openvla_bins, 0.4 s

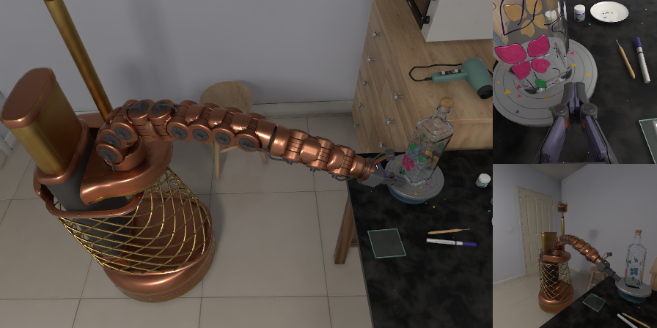R 471 56 1189, 90 29 32, -3 78 -63, 0. Camera 1087, -7 -63 -78

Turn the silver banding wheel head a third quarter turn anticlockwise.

90 115 99 128 127 128 137
